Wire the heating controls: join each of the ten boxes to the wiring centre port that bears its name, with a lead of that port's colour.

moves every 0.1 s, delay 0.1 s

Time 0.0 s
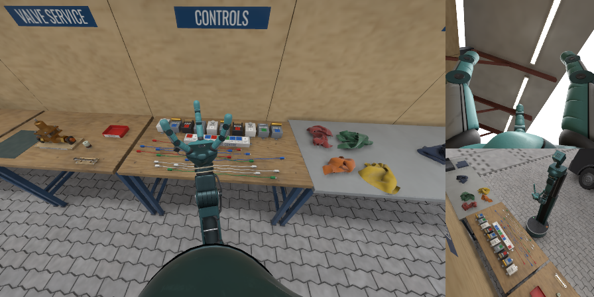C545 R487552334497402519516480403148t500416653i573542653m427542653e500649257

hold
R499499500496500500500t500506500i495497500m505497500
R499499499491501500500t500512500i490494500m510494500
R499500498490502502500t500511500i490494500m510494500
R500503499492503506500t500509500i491495500m509495500
R497506502493502512500t500506500i491495500m509495500
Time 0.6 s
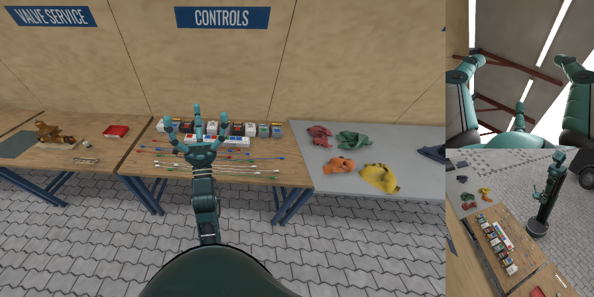C545 R486552334499405530515471406128t500427653i562536653m438536653e500649255

R494507505492500517500t500505500i491495500m509495500
R494508505490499524500t500505500i491495500m509495500
R499508502488501530500t500507500i491495500m509495500
R503508498488502534500t500508500i491495500m509495500
R506509496489503535500t500508500i490494500m510494500
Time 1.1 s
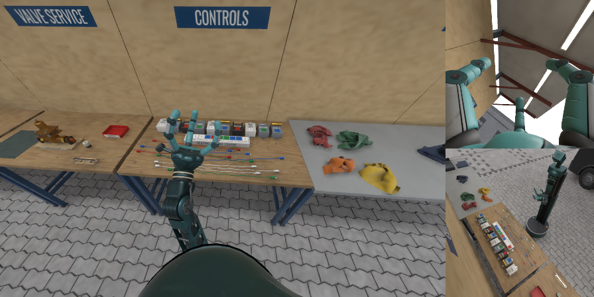C545 R486556335534418545527462411102t500437653i550529653m450529653e494649257

R505510496489504536500t500508500i490494500m510494500
R502510498489504537500t500508500i490494500m510494500
R498510500489502537500t500508500i490494500m510494500
R495510501489501536500t500508500i489494500m511494500
R496509500490502536500t500511500i489494500m511494500
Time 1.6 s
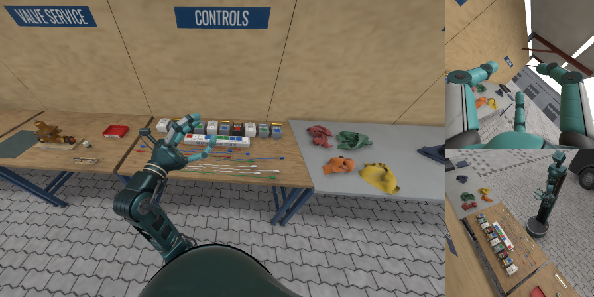C545 R488563334575464555546469417071t500450653i535520653m465520653e474641270

R498510499491503536500t500512500i489493500m511493500
R500511499492505537500t500513500i489493500m511493500
R500513499493505537500t500513499i494497499m506497499
R501519501497506537500t500513499i495497499m505497499
R501527503500508536500t500510499i498499499m502499499
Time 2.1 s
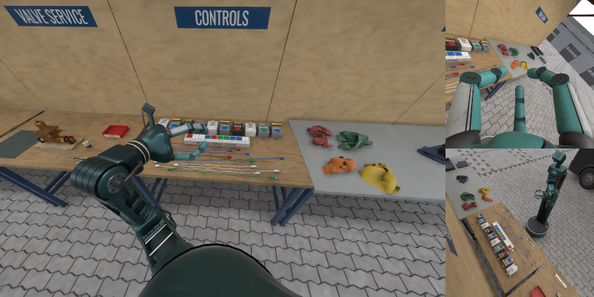C545 R487570334583525551554490416037t500468653i521512653m479512653e454622285

R503540505501508532500t500508497i486492494m514492494
R506553506501505526500t500501500i499499500m501499500
R508562506498501519500t500501500i499500500m501500500
R508565507494496513500t500511496i490494494m510494494
R506564510490490510500t500500501i503502502m497502502
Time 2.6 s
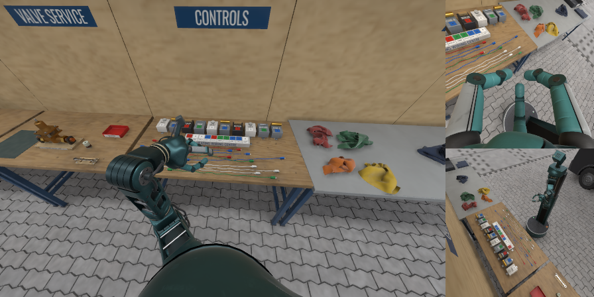C545 R489596336567561543546512412023t500477651i516509651m484509651e463626289

R504561512488486510500t500501500i499499500m501499500
R504554512487483511500t500496503i509505504m491505504
R504547510487482513500i505503502m495503502
R505540505488481514500
R506535499488480514500
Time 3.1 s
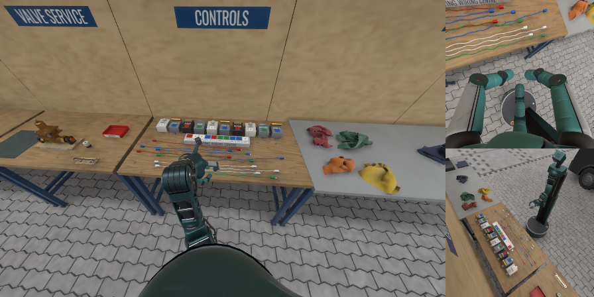C545 R491625342542580542566505425025t500479652i517510652m483510652e485640281

R506531492490479513500
R506529487491479513500
R506529487494480513500
R505531491498482513500
R502526495500487510500
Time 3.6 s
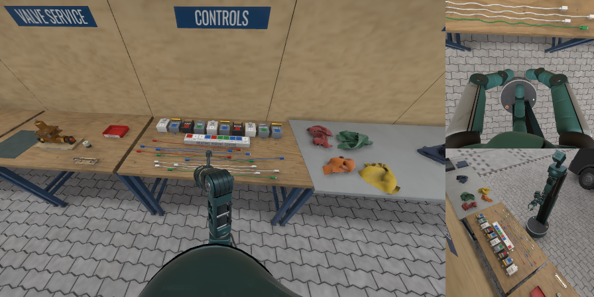C545 R493641337509592538586512450026t500479652i518511652m482511652e501645273

R501517498501493506500
R500508500501497503500
R499504501
hold
hold
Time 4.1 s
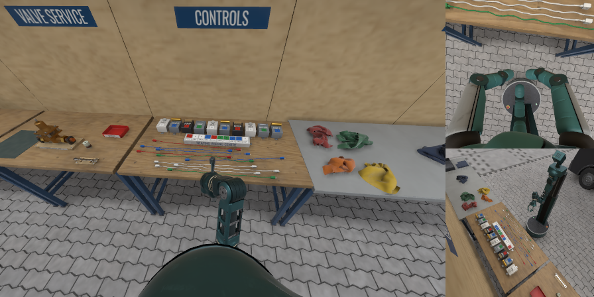C545 R493648337498592539589520459026t500479652i518511652m482511652e504648264

hold
B504500500
B514500501
B528500502
B541500503
B552500503
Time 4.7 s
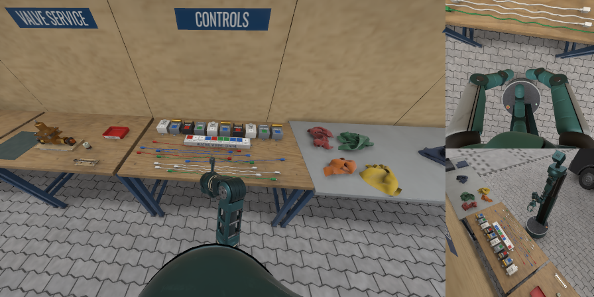C545 R493647338498592540589520459026t500479652i518511652m482511652e504648266

B561500504
B566500504
B567500505
B564500504
B558500504
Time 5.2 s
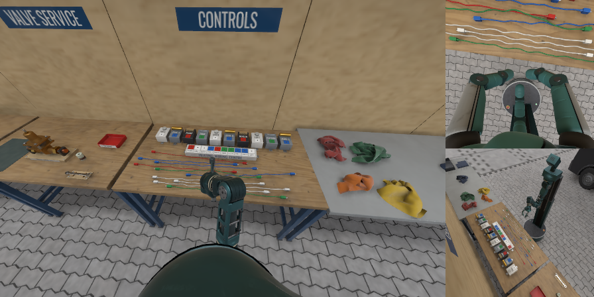C545 R493648337498592539589520459026t500479652i518511652m482511652e504648263

B550500503
B538500503
B525500502
B512500501
B509500497
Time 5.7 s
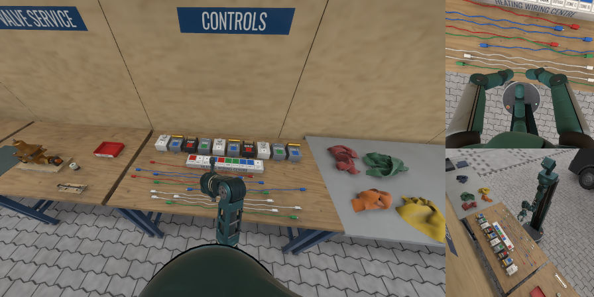C545 R493648336498592539589519459026t500479652i518511652m482511652e505648262

B517500492
B532500485
B547499481
B557499477
R500503506 B563499475
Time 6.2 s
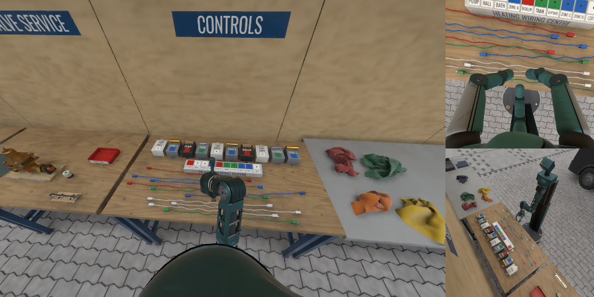C545 R493647338498592540589520459026t500479652i518511652m482511652e504648266

B566499475
B565499474
B561499475
B554499478
B544499482
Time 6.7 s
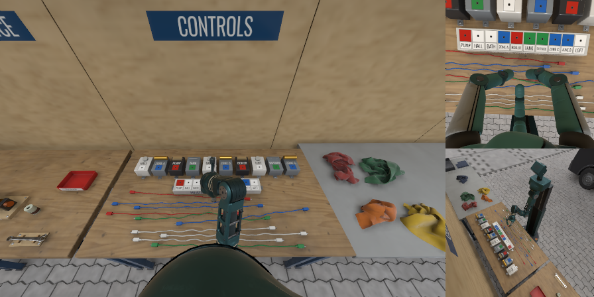C545 R493648337498592539589520459026t500479652i518511652m482511652e504648264

B532499487
B518500493
hold
hold
hold
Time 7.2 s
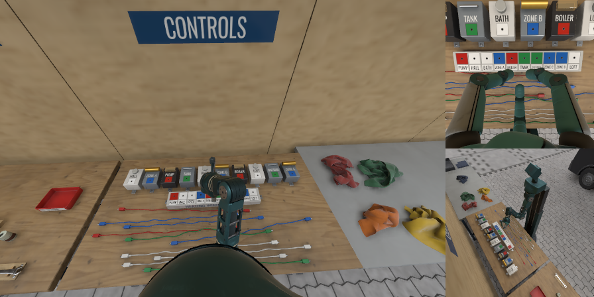C545 R493648336498592539589519459026t500479652i518511652m482511652e504648262

hold
hold
hold
hold
hold
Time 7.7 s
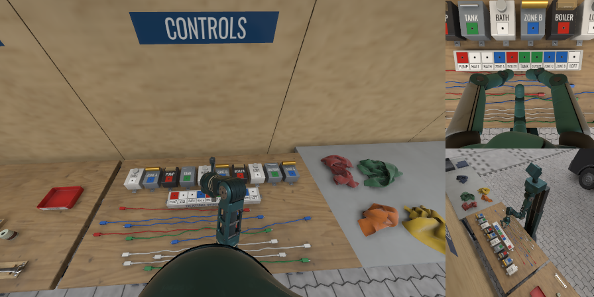C545 R493648336498592539589520459026t500479652i518511652m482511652e504648263

R513501494500501499500
R526505491500504496500
R538513487498511490500
R542520486497518483500
R543526485496522479500
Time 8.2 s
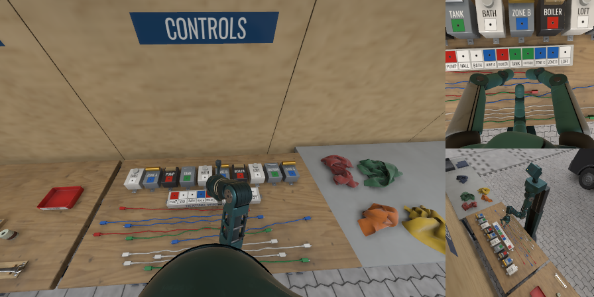C545 R502650334506592538587514453026t500479652i518511652m482511652e505648260

R541529485495522477500
R540532486494522476500
R539535488494522476500
R538540490495520477500
R536543492496516479500
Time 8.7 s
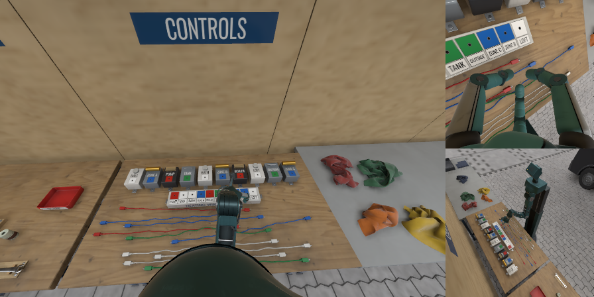C545 R525665326552583519562479424026t500479652i518511652m482511652e502650247

R529540494498510485500
R522534496499505493500
R514523497
R508513499
R503505500
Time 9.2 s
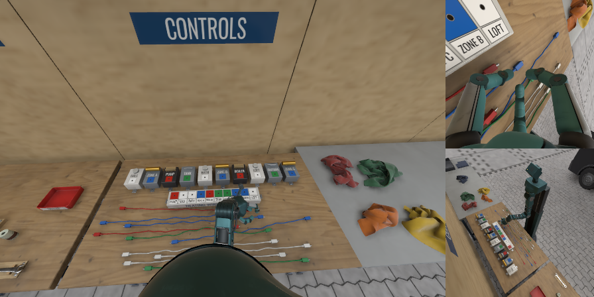C545 R539682323570571505542465417026t500479652i518511652m482511652e501650241

hold
hold
R507505500500500499500
R515511500500501499500
R520514500
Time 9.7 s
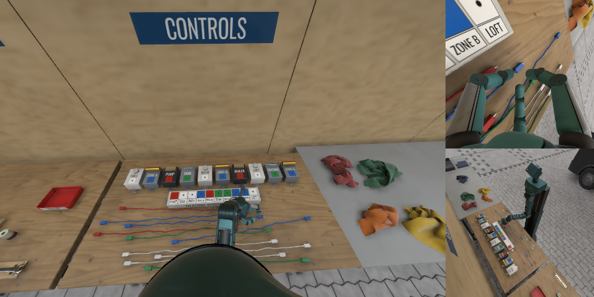C545 R542685323571571505542464417026t500479652i518511652m482511652e501650240

R519514501500501500500
R515515501
R511515501
R508513500
R505510500t500502500i498499500m502499500
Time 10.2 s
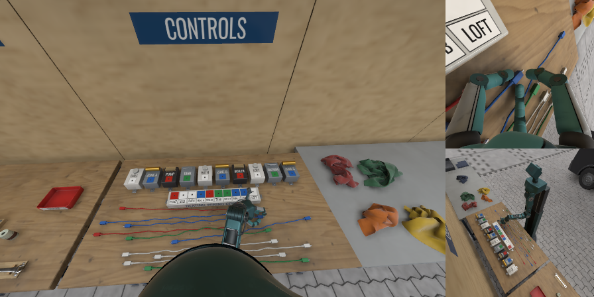C545 R550693323571570504541464416026t500479652i518511652m482511652e501650241

R502506500t500504500i496498500m504498500
R501505499t500503501m504498500
R501507499t500503501i496498500m503498500
R501509499t500502499i494497497m505497497
Rt500505497i489494494m510494494
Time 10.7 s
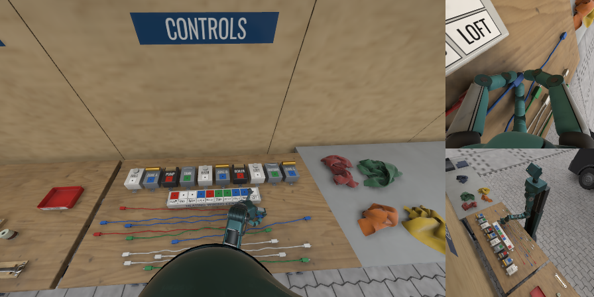C545 R551694324571570505541465416015t500485652i514508652m486508652e501650242

Rt500509495i486492491m515491491
R500507498m514492493
R499499498i492496495
R499491498i493496496
R496479499i495497498m514492492
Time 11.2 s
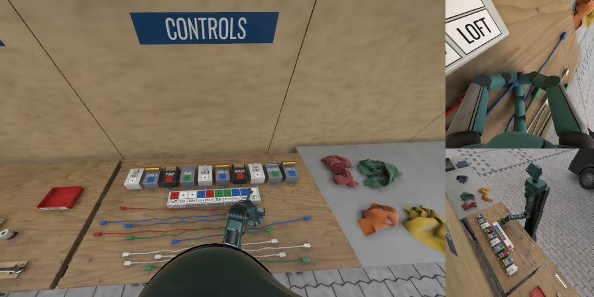C545 R551694323571570505541464416007t500485651i505503647m487507651e501650242

R493471499t500506497i503501502m509494495
R494479499m509494495
R497491499m509494495
Ri501500501m508494495
Rm508493495
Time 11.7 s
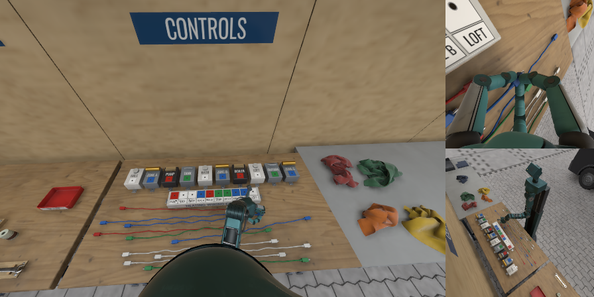C545 R549685323571570505541464416008t500485651i507504648m487507651e501650242

Ri499499500m508493495
R497493501500500501500t500510495i495497497m512491492
R491479502501500503500i494496496m513490492
R482464505502501510500t500512495i494496496m514489491
R474455508503502519500i496497498m514489492
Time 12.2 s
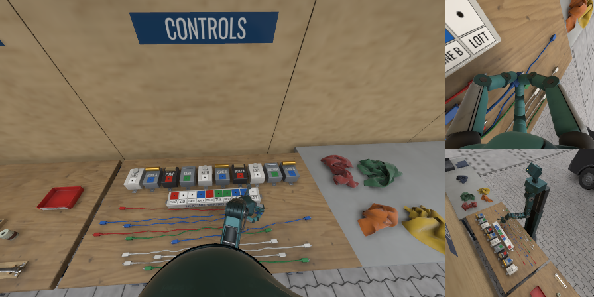C545 R546680323569573505542466416007t500485651i505503647m487507651e501650243

R466453511503503525500t500513493i495496497m516488489
R460458512502502528500t500515492i493495496m519486487
R456467513501501530500t500517491i491494494m521485485
R453475514500500531500i492494494m521484484
R452481514499499531500m521484485
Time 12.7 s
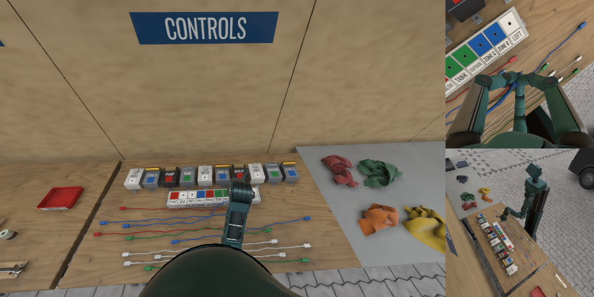C545 R528662328535593507549488414005t500486651i503502647m487507651e505648260

R450485514498499531500t499517490i493495495m520484484
R450489515497498531500t499517490m520484484
R450493517497498531500t499517490i494496496m520483484
R451501520496498531500t499517490i494496496m520483484
R451510523495499531500t499517490i494496496m520483484
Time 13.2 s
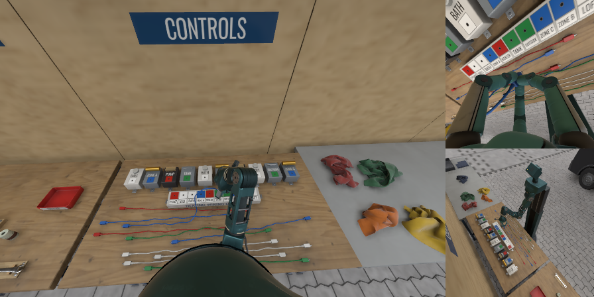C545 R500655336478598503551514415005t500486651i503502646m487507651e509645272

R457523526495500528500t499517490i494496496m520482484
R465536529496501523500t499517490i495496497m520482484
R476543528498501516500t499517490i495496497m520482484
R485542524t499517490i495496497m520482484
R492534517t499518490i496496498m520482484
